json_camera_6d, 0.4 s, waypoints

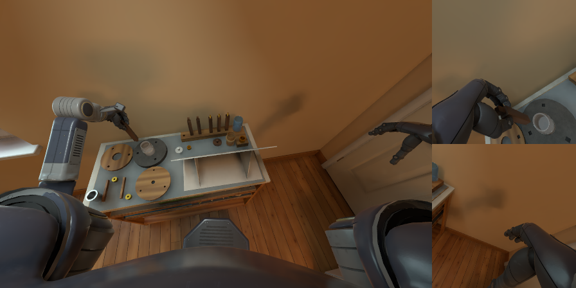R 583 7 501, 0 55 83, 3 -83 55, 96, tips 15 -12 123, 21 106 124, 4 106 125, -13 107 122, -28 104 102. L -417 -86 656, 0 54 84, 19 82 -53, 15, tips 15 -30 124, 24 -60 125, 6 -60 125, -10 -42 56, -22 -42 51. Base. Head 2 57. Camera 763, 0 -55 -83
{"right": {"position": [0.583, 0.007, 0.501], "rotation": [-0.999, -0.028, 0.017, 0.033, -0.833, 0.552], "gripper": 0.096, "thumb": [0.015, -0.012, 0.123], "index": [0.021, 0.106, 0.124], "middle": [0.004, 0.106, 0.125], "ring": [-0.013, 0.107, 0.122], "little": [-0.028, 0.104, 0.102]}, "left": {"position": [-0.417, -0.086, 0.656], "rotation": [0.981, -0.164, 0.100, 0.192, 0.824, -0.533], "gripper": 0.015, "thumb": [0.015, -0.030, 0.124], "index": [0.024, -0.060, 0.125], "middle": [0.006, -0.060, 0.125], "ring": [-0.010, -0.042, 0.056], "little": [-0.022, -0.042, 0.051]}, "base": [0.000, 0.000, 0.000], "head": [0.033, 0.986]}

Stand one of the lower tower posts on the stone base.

{"right": {"position": [0.583, 0.007, 0.501], "rotation": [-0.999, -0.028, 0.018, 0.033, -0.834, 0.551], "gripper": 0.096, "thumb": [0.015, -0.012, 0.123], "index": [0.021, 0.106, 0.124], "middle": [0.004, 0.106, 0.125], "ring": [-0.013, 0.107, 0.122], "little": [-0.028, 0.104, 0.102]}, "left": {"position": [-0.455, -0.037, 0.698], "rotation": [0.981, -0.164, 0.102, 0.193, 0.822, -0.535], "gripper": 0.000, "thumb": [0.017, -0.046, 0.119], "index": [0.023, -0.054, 0.123], "middle": [0.006, -0.053, 0.122], "ring": [-0.011, -0.042, 0.056], "little": [-0.021, -0.041, 0.051]}, "base": [0.000, 0.000, 0.000], "head": [0.033, 0.986]}
